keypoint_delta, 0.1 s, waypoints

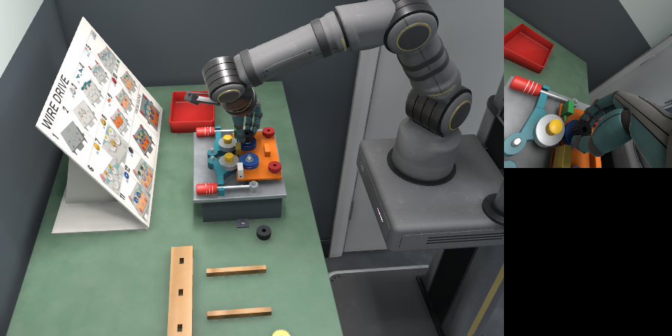R -11 643 850, 0 100 -1, 46 1 89, 22, tips 14 22 104, 20 57 105, 5 57 105. Base. Camera 1583, 0 66 76, 100 0 0

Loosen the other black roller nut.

R500500498537500519463499486t501521493i499491498m500491497 B499500500
